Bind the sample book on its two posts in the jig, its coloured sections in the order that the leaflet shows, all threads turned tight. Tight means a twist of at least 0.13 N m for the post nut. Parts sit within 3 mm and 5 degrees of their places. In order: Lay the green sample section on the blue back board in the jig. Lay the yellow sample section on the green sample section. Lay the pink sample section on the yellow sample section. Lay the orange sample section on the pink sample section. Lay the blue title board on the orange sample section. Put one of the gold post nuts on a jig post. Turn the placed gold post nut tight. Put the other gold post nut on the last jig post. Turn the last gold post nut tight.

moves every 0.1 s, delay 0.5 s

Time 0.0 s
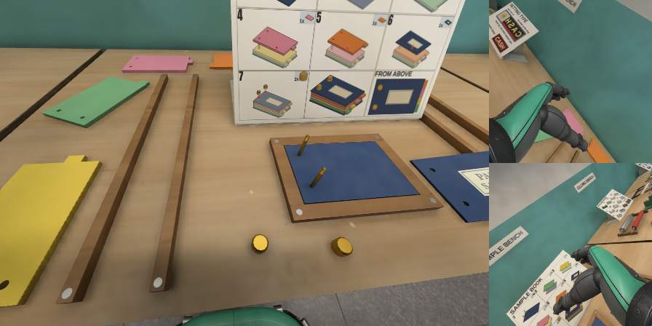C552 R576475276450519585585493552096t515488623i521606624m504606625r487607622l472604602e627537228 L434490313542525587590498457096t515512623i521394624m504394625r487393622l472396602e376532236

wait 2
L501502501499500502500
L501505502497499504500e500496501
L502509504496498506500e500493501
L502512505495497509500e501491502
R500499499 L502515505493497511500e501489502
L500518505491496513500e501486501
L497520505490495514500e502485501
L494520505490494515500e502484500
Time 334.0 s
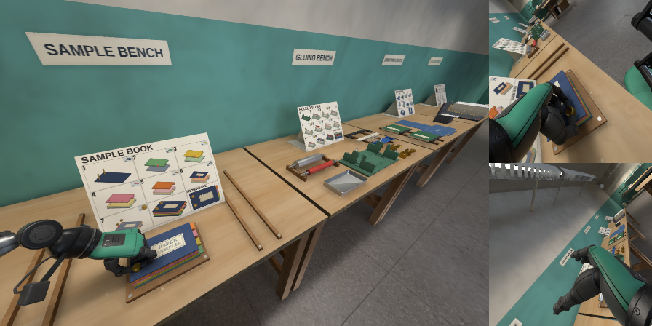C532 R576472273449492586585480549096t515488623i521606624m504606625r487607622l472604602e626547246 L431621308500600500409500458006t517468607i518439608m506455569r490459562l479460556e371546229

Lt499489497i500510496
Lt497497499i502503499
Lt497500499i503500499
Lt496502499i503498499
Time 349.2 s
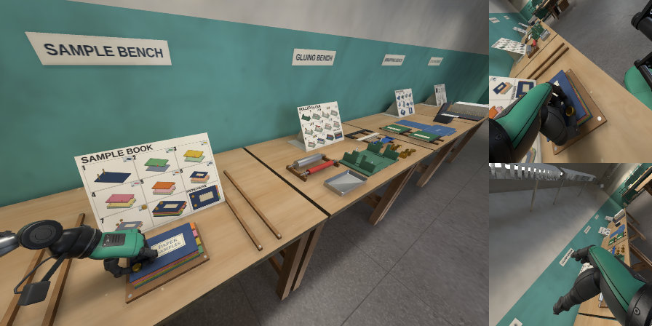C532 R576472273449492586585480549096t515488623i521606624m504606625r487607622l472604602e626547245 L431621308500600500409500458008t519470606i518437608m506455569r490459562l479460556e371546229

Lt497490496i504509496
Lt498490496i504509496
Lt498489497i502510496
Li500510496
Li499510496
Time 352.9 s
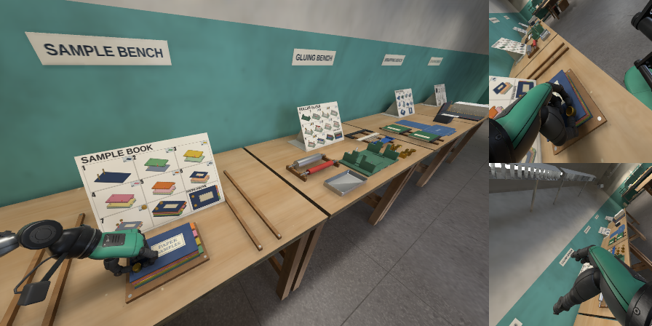C532 R576472273449492586585480549096t515488623i521606624m504606625r487607622l472604602e626547245 L431621308500600500409500458011t517471606i519434608m506455569r490459562l479460556e371546229

Lt498492496i502508496
Lt497491496i503509496
Lt497491496
Lt497490497i503510496
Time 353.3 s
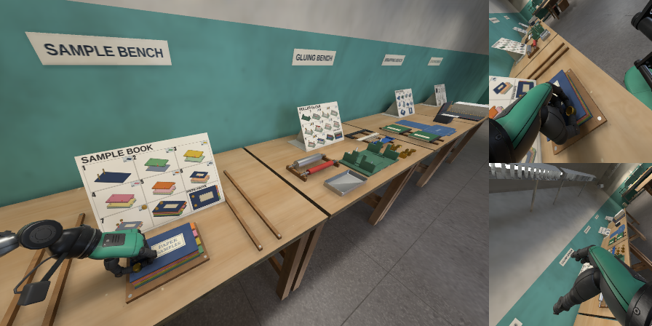C532 R576472273449492586585480549096t515488623i521606624m504606625r487607622l472604602e626547245 L431621308500600500409500458006t518468607i518439608m506455569r490459562l479460556e371546229

Lt498489497
Li500510496
Lt497498499i502503499
Lt497500499i503500499
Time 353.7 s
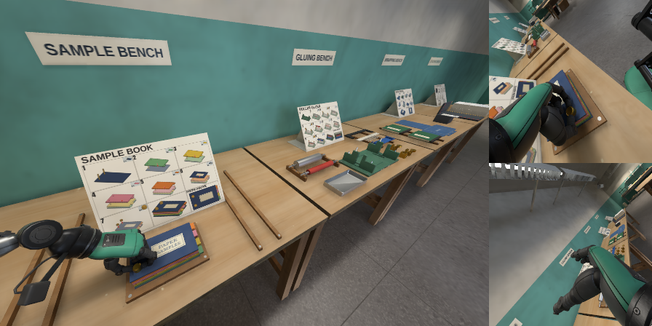C532 R576472273449492586585480549096t515488623i521606624m504606625r487607622l472604602e626547245 L431621308500600500409501458006t515468607i521439608m506455569r490459562l479460556e371546229

Lt496502499i503498499
Lt498502500i501497500
L500500500t504503500i497495500
Lt510504500i492495500
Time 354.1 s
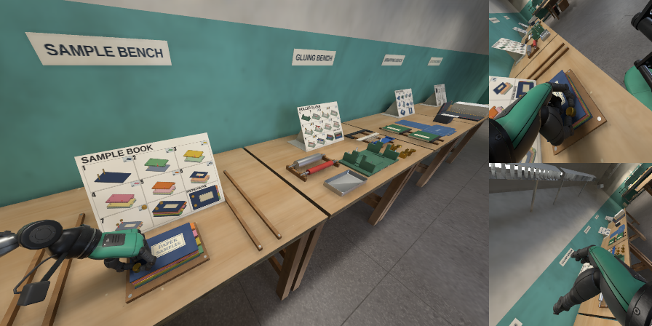C532 R576472273449492586585480549096t515488623i521606624m504606625r487607622l472604602e626547246 L431621307500600500409500458003t509466607i526441609m506455569r490459562l479460556e371546229

Lt513504500i489496500
Lt509501500i491499500
Lt505497499i496504499
Lt501493498i500509498
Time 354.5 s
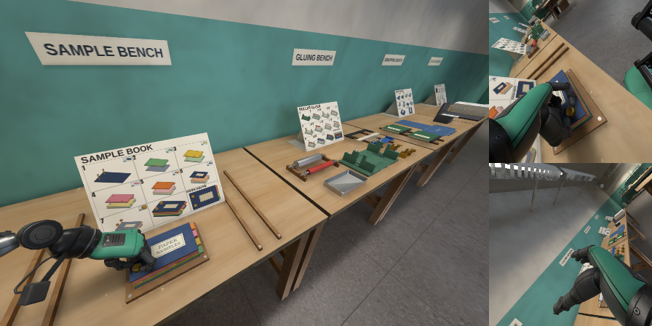C532 R576472273449492586585480549096t515488623i521606624m504606625r487607622l472604602e626547245 L431621308500600500409500458005t505467606i529439608m506455569r490459562l479460556e371546229

Lt501490497i502511497
Lt499492498
Lt498492498
Lt497492497i502508496
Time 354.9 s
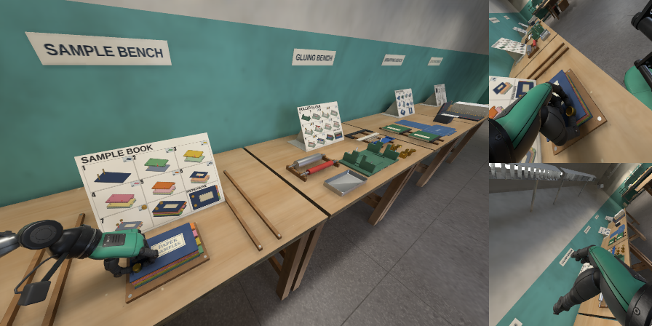C532 R576472273449492586585480549096t515488623i521606624m504606625r487607622l472604602e626547245 L431621308500600500409500458010t518471606i518435608m506455569r490459562l479460556e371546230

Lt497491496i503509496
Lt497491496i503509496
Lt498490496i503509496
Lt499490496i502510496
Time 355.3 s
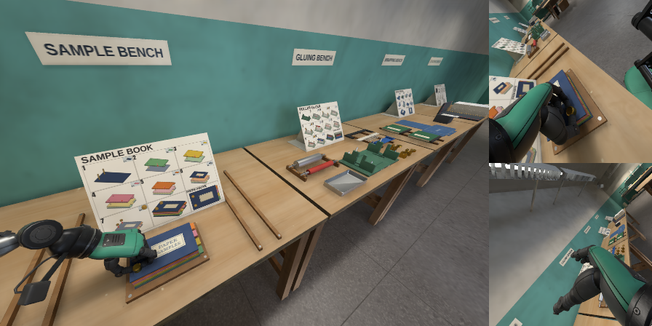C532 R576472273449492586585480549096t515488623i521606624m504606625r487607622l472604602e626547245 L431621308500600500409500458006t518469607i518439608m506455569r490459562l479460556e371546229

Lt499489497
Li499510496
Lt497499500i502501500
Lt496502500i503498500
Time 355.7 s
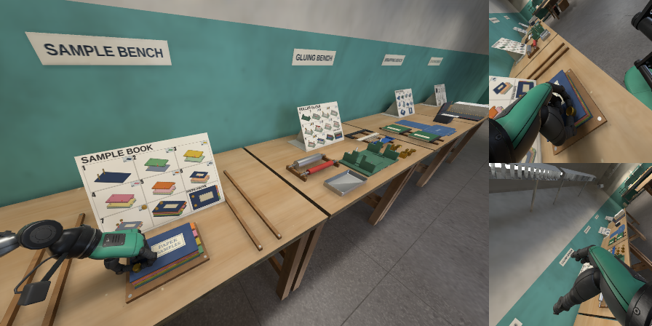C532 R576472273449492586585480549096t515488623i521606624m504606625r487607622l472604602e626547245 L431621308500600500409500458005t513468607i522439608m506455569r490459562l479460556e371546229

Lt497503499
Lt501503499i499496499
Lt508503499i494495499
Lt512503500i489495500
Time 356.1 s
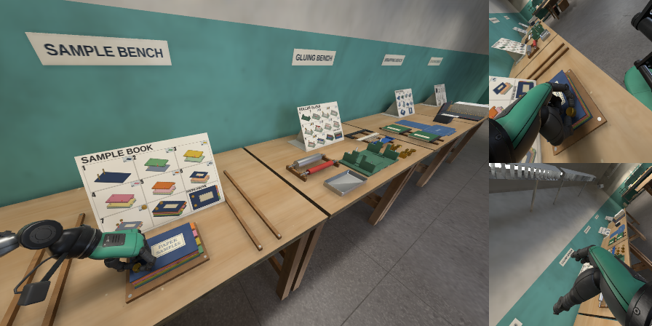C532 R576472273449492586585480549096t515488623i521606624m504606625r487607622l472604602e626547246 L431621308500600500409501458002t508465607i527441608m506455569r490459562l479460556e371546230

Lt511503500i490497500
Lt507499500i495502500
Lt503495499i499507499
Lt501491498i502511498
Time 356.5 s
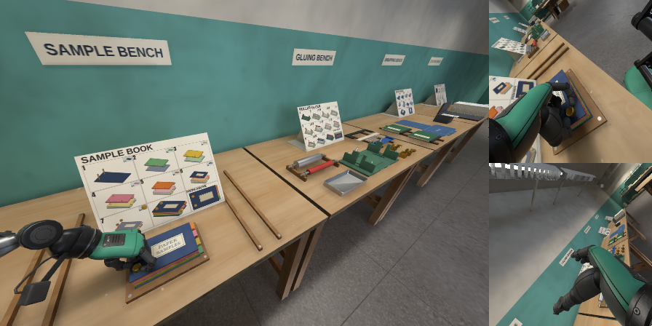C532 R576472273449492586585480549096t515488623i521606624m504606625r487607622l472604602e626547245 L431621308500600500409500458006t506468606i528438608m506455569r490459562l479460556e371546229

Lt498491498i501510497
hold
Lt498492497i502508496
Lt498491496
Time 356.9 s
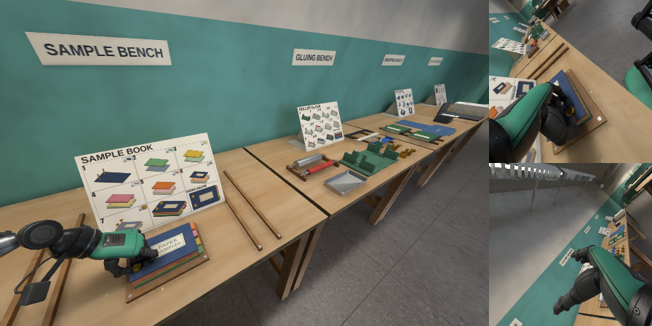C532 R576472273449492586585480549096t515488623i521606624m504606625r487607622l472604602e626547245 L431621308500600500409500458010t519470606i518436608m506455569r490459562l479460556e371546230

Lt497491496i503509496
Lt497490496i503509496
Lt497490496i503510496
Lt498489496
Li500510496
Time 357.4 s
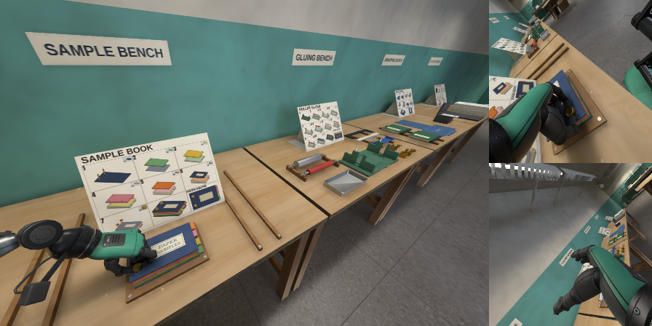C532 R576472273449492586585480549096t515488623i521606624m504606625r487607622l472604602e626547245 L431621308500600500409500458006t517468607i518439608m506455569r490459562l479460556e371546230

Lt498498500i502502500
Lt497501500i503499500
Lt496502500i503497500
Lt499503499i501497499
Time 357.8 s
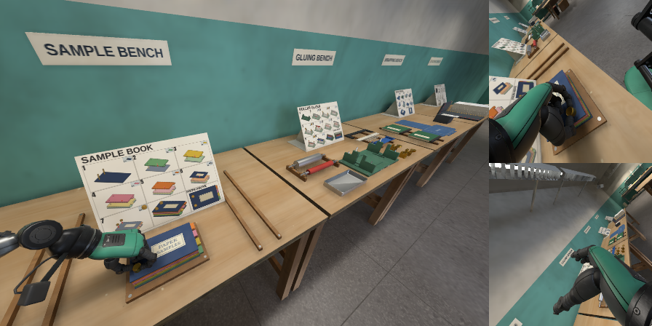C532 R576472273449492586585480549096t515488623i521606624m504606625r487607622l472604602e626547245 L431621308500600500409501458005t512467607i524440609m506455569r490459562l479460556e371546230

Lt505503499i496495499
Lt510503500i490495500
Lt512503500i489496500
Lt509501500i493500500
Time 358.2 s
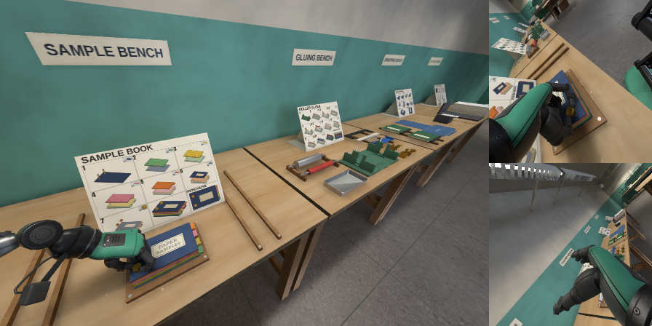C532 R576472273449492586585480549096t515488623i521606624m504606625r487607622l472604602e626547245 L431621308500600500409500458002t507466607i528441609m506455569r490459562l479460556e371546230

Lt504497499i497505499
Lt501492498i500510498
Lt500490497i501511497
Lt499492498
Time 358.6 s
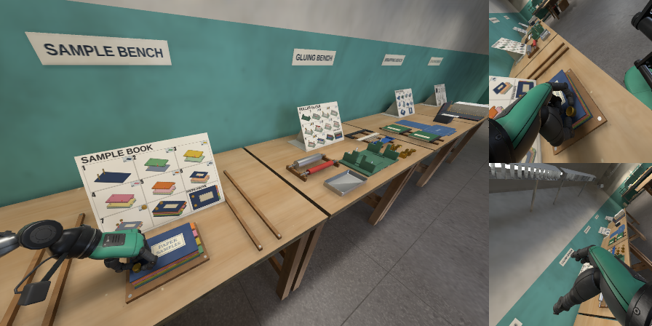C532 R576472273449492586585480549096t515488623i521606624m504606625r487607622l472604602e626547245 L431621308500600500409500458009t511469606i525436608m506455569r490459562l479460556e371546230

Lt498492497
Lt497492497i502508496
Lt497491496i503509496
Lt497490496i504509496
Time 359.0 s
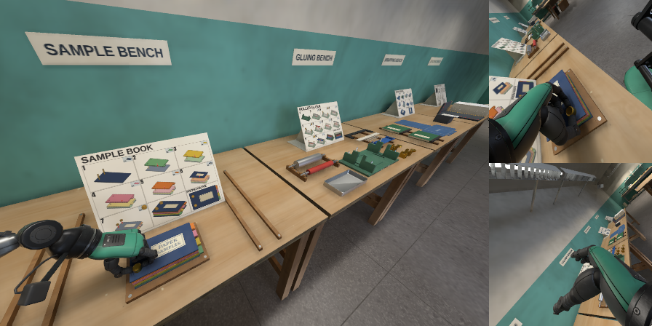C532 R576472273449492586585480549096t515488623i521606624m504606625r487607622l472604602e626547245 L431621308500600500409500458007t519469606i518438608m506455569r490459562l479460556e371546229

Lt497490496i504509496
Lt498489497i503510496
Lt499489497
Li498510496
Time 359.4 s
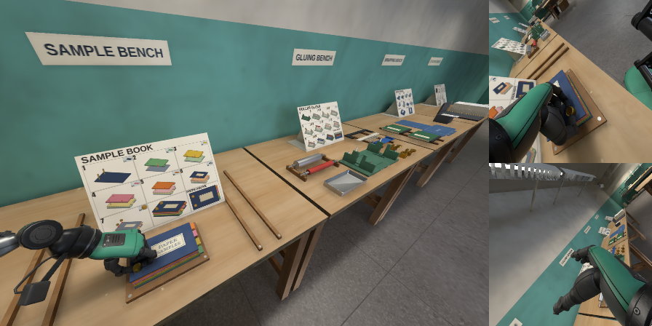C532 R576472273449492586585480549096t515488623i521606624m504606625r487607622l472604602e626547245 L431621308500600500409500458006t517468607i518439608m506455569r490459562l479460556e371546230

Lt497500499i502501499
Lt496502499i503498499
Li502497499
Lt502503500i498495500
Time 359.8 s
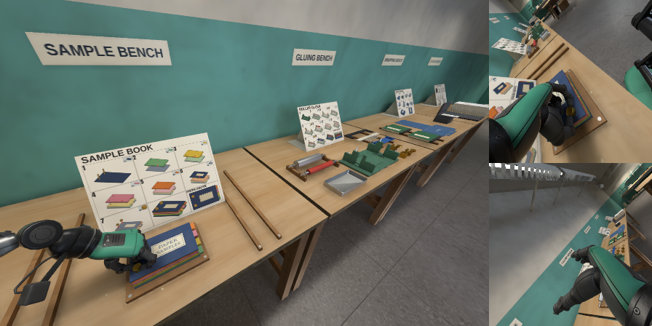C532 R576472273449492586585480549096t515488623i521606624m504606625r487607622l472604602e626547245 L431621308500600500409501458004t511467607i525440609m506455569r490459562l479460556e371546229

Lt508504500i492495500
Lt513504500i489496500
Lt511502500
Lt506498499i495503499
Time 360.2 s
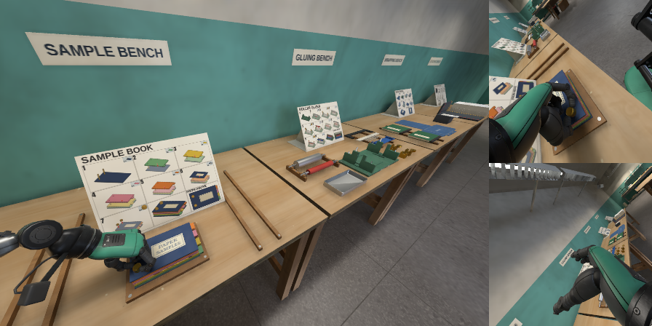C532 R576472273449492586585480549096t515488623i521606624m504606625r487607622l472604602e626547245 L431621308500600500409500458003t507466606i529441608m506455569r490459562l479460556e371546230

L500500500t502494498i500508498
Lt500490498i501511498
Lt498491498i501509498
Li501508497
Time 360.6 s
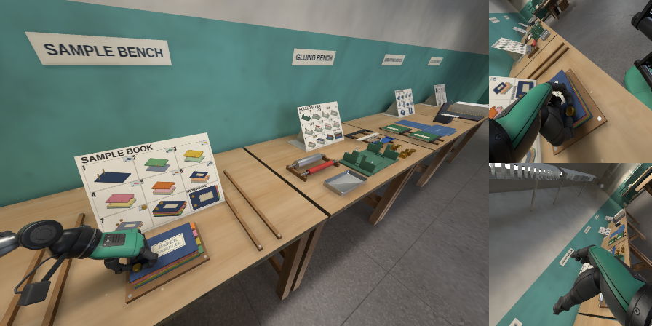C532 R576472273449492586585480549096t515488623i521606624m504606625r487607622l472604602e626547245 L431621308500600500409500458010t513470606i522435608m506455569r490459562l479460556e371546230

Lt498492497i502508497
Lt498491496i503508496
Lt498491496i504509496
Lt497490496
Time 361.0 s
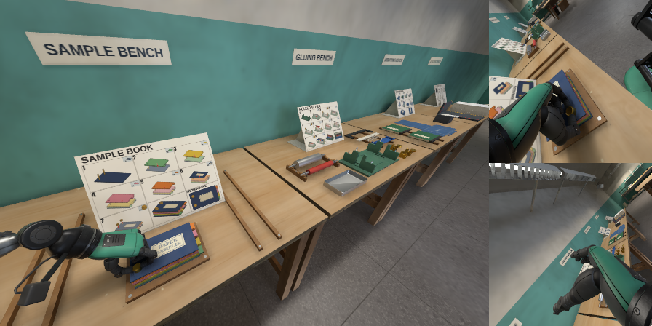C532 R576472273449492586585480549096t515488623i521606624m504606625r487607622l472604602e626547245 L431621308500600500409500458007t519469606i518439607m506455569r490459562l479460556e371546229

Li502510496
Lt498489497i501510496
hold
Lt497498500i502502500
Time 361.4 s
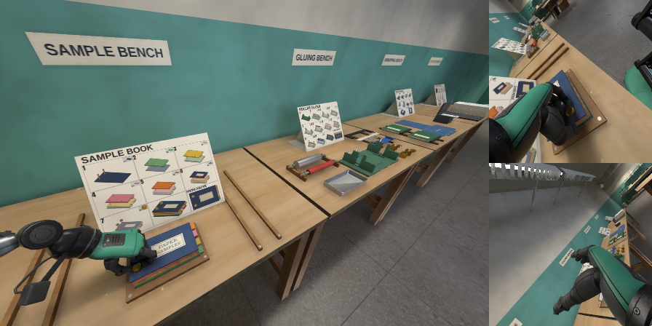C532 R576472273449492586585480549096t515488623i521606624m504606625r487607622l472604602e626547245 L431621308500600500409501458006t516468607i519439608m506455569r490459562l479460556e371546230

Lt497501500i503499500
Lt497503499i503497499
Lt500503499i500496499
Lt506504500i495495500
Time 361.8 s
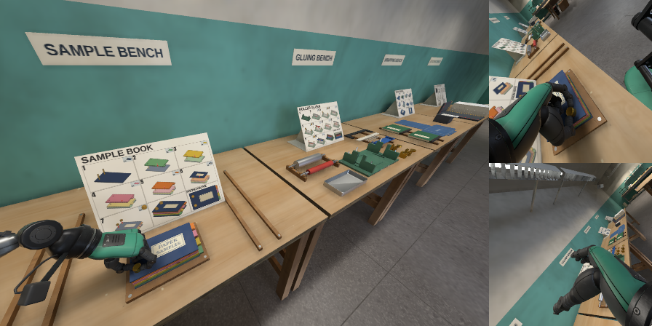C532 R576472273449492586585480549096t515488623i521606624m504606625r487607622l472604602e626547245 L431621308500600500409501458004t510467607i525440608m506455569r490459562l479460556e371546230

Lt511503500i490495500
Lt512503500i490497500
Lt508500499i493501499
Lt504496499i498506499
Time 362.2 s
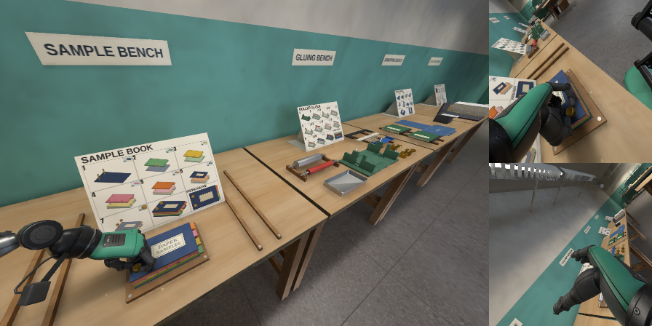C532 R576472273449492586585480549096t515488623i521606624m504606625r487607622l472604602e626547245 L431621308500600500409500458003t506466607i529440608m506455569r490459562l479460556e371546230

Lt501491498i501510498
Lt498491498i501510498
hold
Lt498492497i502508497
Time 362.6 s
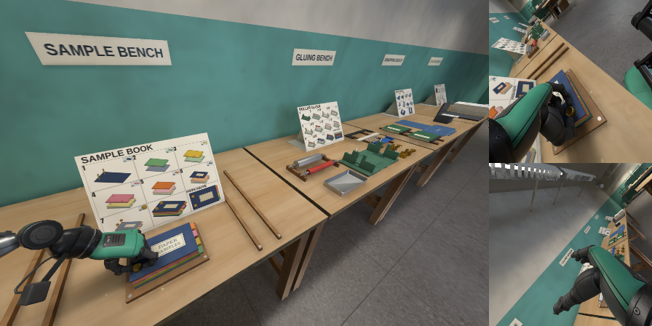C532 R576472273449492586585480549096t515488623i521606624m504606625r487607622l472604602e626547245 L431621308500600500409500458010t516470606i521434608m506455569r490459562l479460556e371546230

Lt498491496i503508496
Lt497491496i503509496
Lt497490496i503509496
Lt497490496i502510496
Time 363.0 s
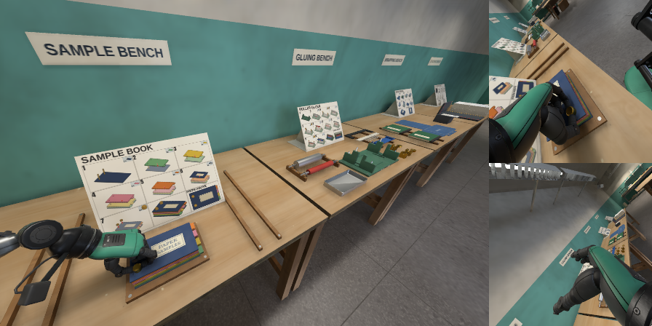C532 R576472273449492586585480549096t515488623i521606624m504606625r487607622l472604602e626547245 L431621308500600500409500458006t518469607i518439608m506455569r490459562l479460556e371546230

Lt499489496i502510496
Lt500489497i500510496
Lt497497500i502502500
Lt497500500i503500500
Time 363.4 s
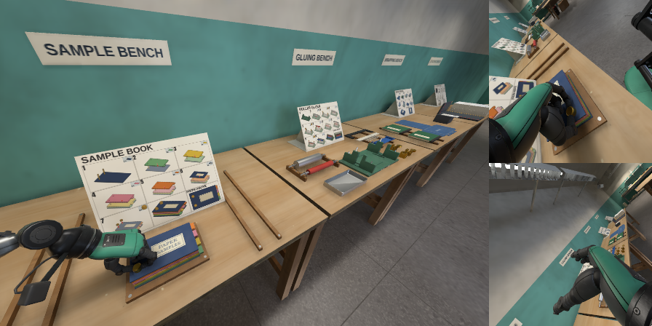C532 R576472273449492586585480549096t515488623i521606624m504606625r487607622l472604602e626547245 L431621308500600500409501458006t514468607i521439608m506455569r490459562l479460556e371546230

Lt496502499i503498499
Lt499503499i502497499
Lt504503499i497495499
Lt509504500i491495500
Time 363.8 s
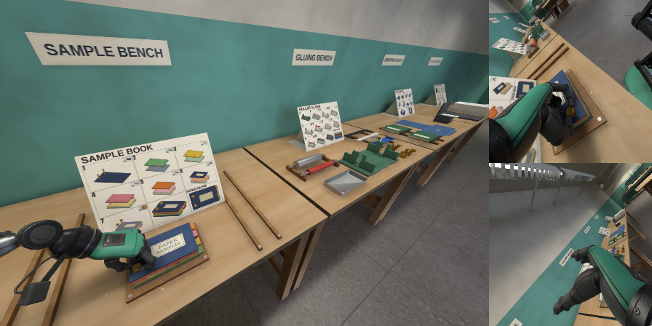C532 R576472273449492586585480549096t515488623i521606624m504606625r487607622l472604602e626547245 L431621308500600500409500458002t509466607i527441608m506455569r490459562l479460556e371546230

Lt512503500i488496500
Lt510501500i492499500
Lt505497499i496504499
Lt501493498i500509498
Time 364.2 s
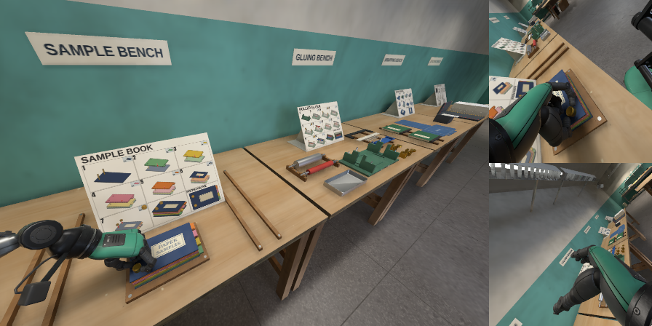C532 R576472273449492586585480549096t515488623i521606624m504606625r487607622l472604602e626547245 L431621308500600500409500458005t506468606i530439608m506455569r490459562l479460556e371546229

Lt500491498i501511498
Lt499492498i502509498
Lt498492498
Li502508496
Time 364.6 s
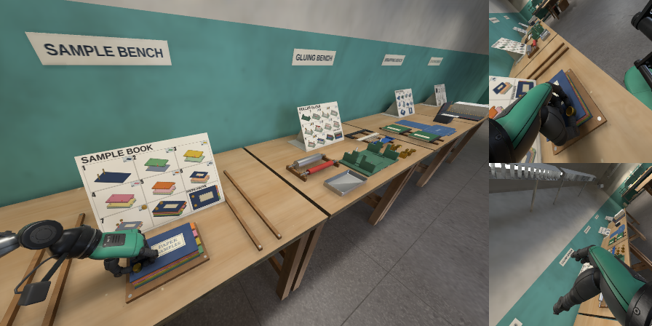C532 R576472273449492586585480549096t515488623i521606624m504606625r487607622l472604602e626547245 L431621308500600500409500458010t518471606i518435608m506455569r490459562l479460556e371546230

Lt497491496i502508496
Lt497491496i503509496
Lt497490496i503509496
Lt498489496i503510496
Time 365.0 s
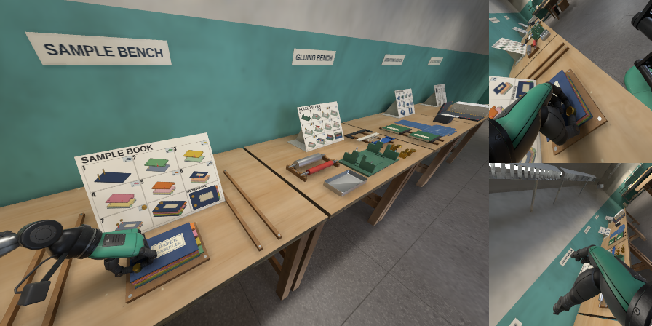C532 R576472273449492586585480549096t515488623i521606624m504606625r487607622l472604602e626547245 L431621308500600500409501458006t518469607i518439608m506455569r490459562l479460556e371546230

Lt499489496
Li499510496
Lt498499500i502501500
Lt496502500i503498500
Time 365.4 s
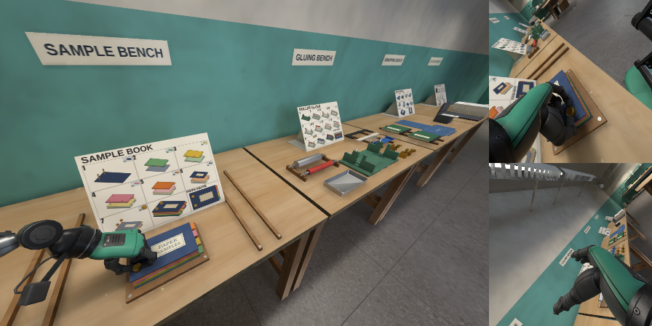C532 R576472273449492586585480549096t515488623i521606624m504606625r487607622l472604602e626547245 L431621308501600500409501458005t513468607i522439609m506455569r490459562l479460556e371546230

hold
Lt501503499i499496499
Lt508503499i494495499
Lt512503500i489495500
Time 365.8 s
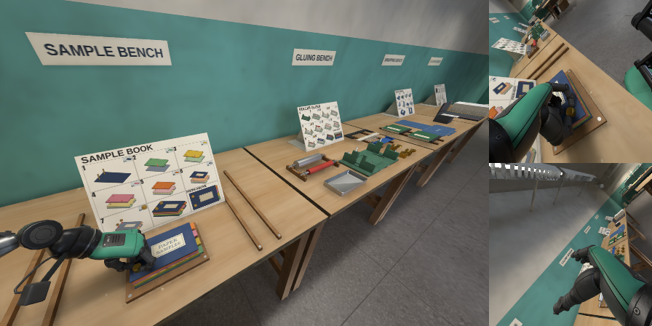C532 R576472273449492586585480549096t515488623i521606624m504606625r487607622l472604602e626547246 L431621307500600500409500458002t508466607i527441609m506455569r490459562l479460556e371546230

Lt511503500i490497500
Lt507499500i494502500
L500500500t503495498i499507498
Lt501491498i502511498
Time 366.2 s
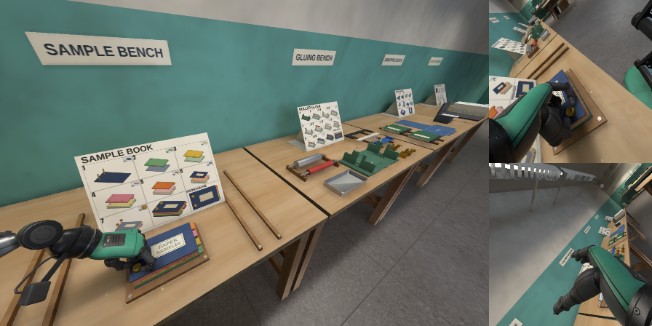C532 R576472273449492586585480549096t515488623i521606624m504606625r487607622l472604602e626547245 L431621308500600500409500458006t506468606i528438608m506455569r490459562l479460556e371546229

Lt499491497i502510497
Lt498492498
hold
Lt497491497i502508496
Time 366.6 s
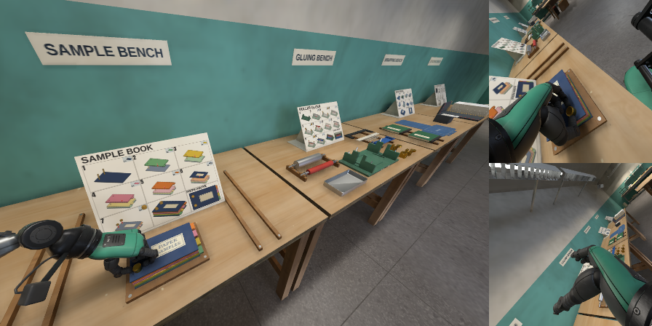C532 R576472273449492586585480549096t515488623i521606624m504606625r487607622l472604602e626547245 L431621308500600500409500458010t519470606i518436608m506455569r490459562l479460556e371546230

Li503509496
Lt497490496i503509496
Lt498490496i503510496
Lt498489496
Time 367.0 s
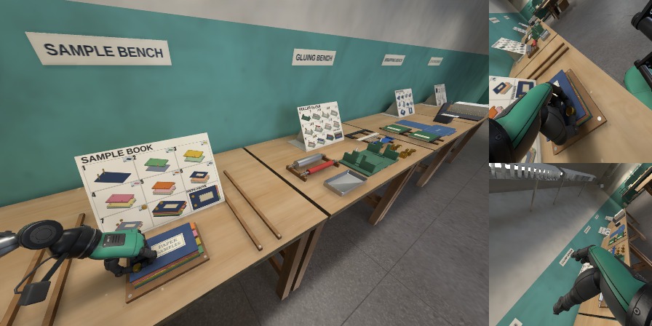C532 R576472273449492586585480549096t515488623i521606624m504606625r487607622l472604602e626547245 L431621308500600500409500458006t517469607i519439608m506455569r490459562l479460556e371546230

Li500510496
Lt497498499i502502499
Lt497501500i503500500
Lt496502500i503498500
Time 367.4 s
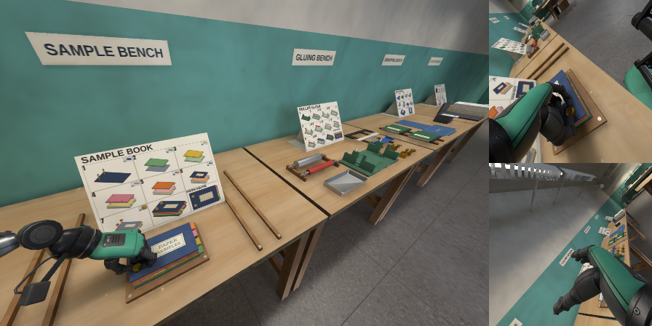C532 R576472273449492586585480549096t515488623i521606624m504606625r487607622l472604602e626547245 L431621308500600500409501458005t513468607i523439609m506455569r490459562l479460556e371546230

Lt499503500i500496500
Lt505503500i496495500
Lt511504500i491495500
Lt512503500i489496500
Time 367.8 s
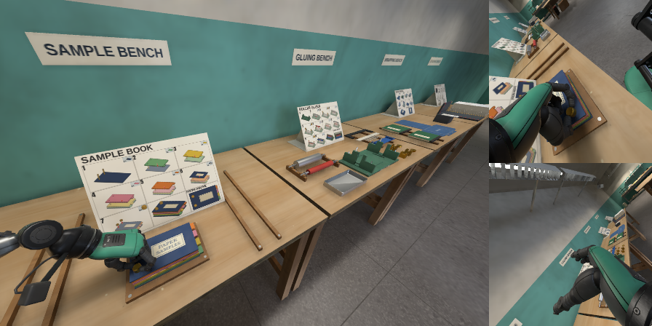C532 R576472273449492586585480549096t515488623i521606624m504606625r487607622l472604602e626547245 L431621308500600500409500458002t508465607i528442608m506455569r490459562l479460556e371546230

Lt508501499i492500499
Lt504496499i497505499
Lt501492498i500510498
Lt501490497i502510497
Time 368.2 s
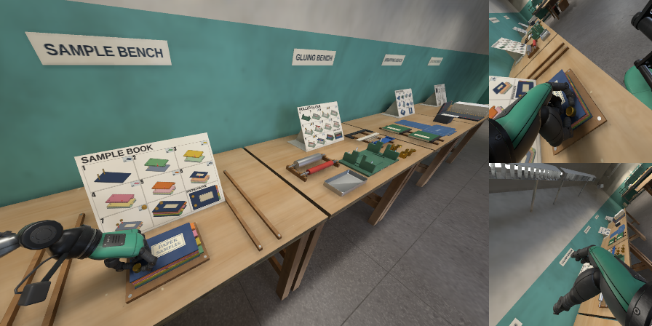C532 R576472273449492586585480549096t515488623i521606624m504606625r487607622l472604602e626547245 L431621308500600500409500458007t508469607i527437608m506455569r490459562l479460556e371546230

Lt499492498i502509497
Lt498492497
Lt497492497
Lt497491496i503509496
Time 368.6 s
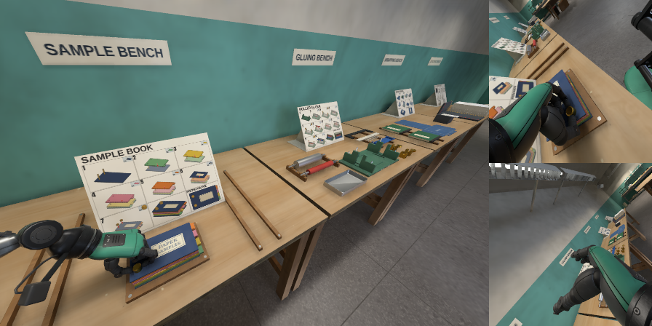C532 R576472273449492586585480549096t515488623i521606624m504606625r487607622l472604602e626547245 L431621308500600500409500458008t518470606i518437608m506455569r490459562l479460556e371546230

Lt497491496
Lt497490496i503510496
Lt499489496i502510496
Lt500489497i501510496
Lt501489497
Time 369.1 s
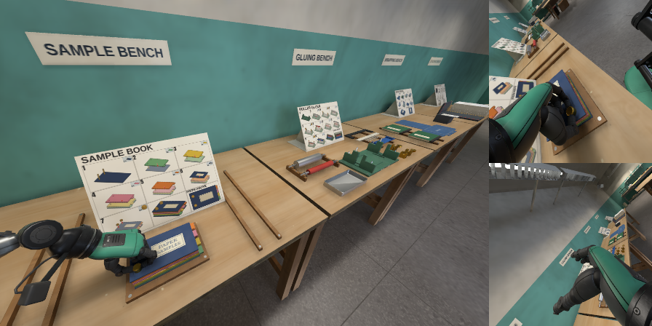C532 R576472273449492586585480549096t515488623i521606624m504606625r487607622l472604602e626547245 L431621308500600500409501458006t516468607i519439608m506455569r490459562l479460556e371546230

Lt497500499i502500499
Lt496502499i503498499
Lt498503499i502497499
Lt503504500i498496500
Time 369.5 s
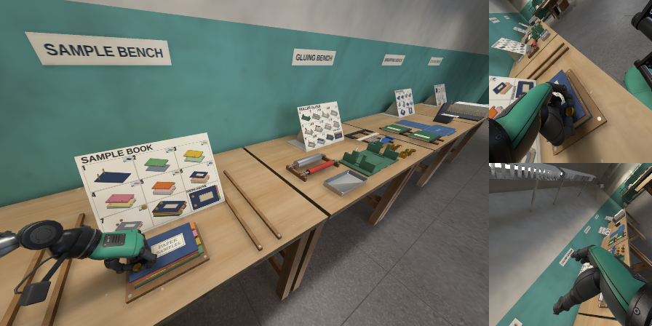C532 R576472273449492586585480549096t515488623i521606624m504606625r487607622l472604602e626547245 L431621308500600500409500458004t510467607i525440609m506455569r490459562l479460556e371546230

Lt508504500i492495500
Lt512504500i489496500
Lt510502500i491498500
Lt506498499i495503499
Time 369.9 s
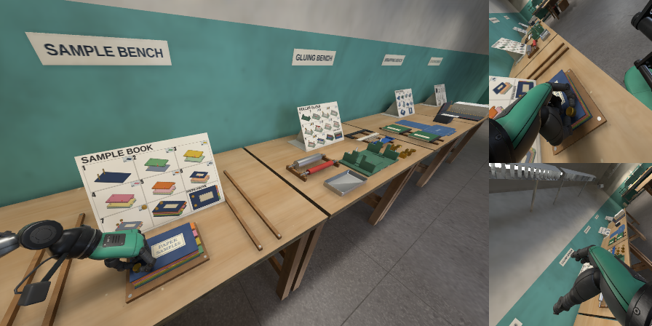C532 R576472273449492586585480549096t515488623i521606624m504606625r487607622l472604602e626547245 L431621307500600500409500458002t507466606i529441608m506455569r490459562l479460556e371546230

Lt502494498i499508498
Lt500490498i501510498
Lt499491498i502509498
Lt498492498
